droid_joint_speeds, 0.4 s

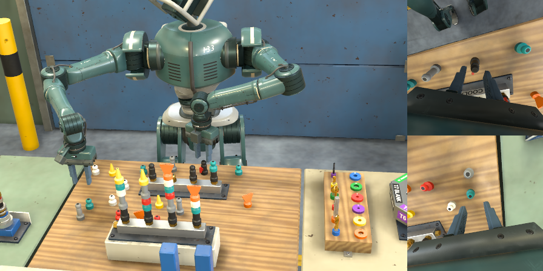R joints 91 53 -95 82 -89 86 -146, 522 -340 107, -1 -1 -100, -10 -100 1, 36. L joints 96 23 -107 118 -92 74 61, 338 40 74, 1 -1 -100, 55 83 0, 36. Torso joints 440. Base. Camera 2057 207 1179, -86 -8 -51, -6 100 -6

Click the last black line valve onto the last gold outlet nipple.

[0.00, 0.00, 0.00, 0.00, 0.00, 0.00, 0.00, 0.67, -0.03, 0.00, -0.03, 0.00, -0.05, -0.02, 0.02, 0.67, 0.000, 0.000, 0.000, 0.000]
